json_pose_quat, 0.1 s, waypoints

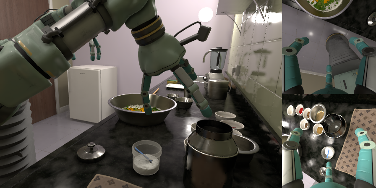R 585 -547 238, 56 3 -83, -73 -45 -51, 142, tips 0 -82 147, 71 41 147, -71 41 147. L 481 13 294, 1 -3 -100, 9 -100 4, 117, tips 0 67 147, 57 -33 147, -57 -33 147. Camera 328 -873 341, 42 87 -24, 90 -43 4
{"right": {"position": [0.585, -0.547, 0.238], "rotation": [0.167, -0.816, 0.498, -0.242], "gripper": 0.142, "thumb": [0.000, -0.082, 0.147], "index": [0.071, 0.041, 0.147], "middle": [-0.071, 0.041, 0.147]}, "left": {"position": [0.481, 0.013, 0.294], "rotation": [0.017, 0.999, 0.044, 0.006], "gripper": 0.117, "thumb": [0.000, 0.067, 0.147], "index": [0.057, -0.033, 0.147], "middle": [-0.057, -0.033, 0.147]}}

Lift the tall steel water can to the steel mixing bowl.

{"right": {"position": [0.616, -0.554, 0.223], "rotation": [0.094, -0.837, 0.497, -0.207]}, "left": {"position": [0.523, 0.027, 0.269], "rotation": [0.051, 0.991, 0.122, 0.021], "gripper": 0.100, "thumb": [0.000, 0.062, 0.147], "index": [0.048, -0.027, 0.147], "middle": [-0.048, -0.027, 0.147]}}
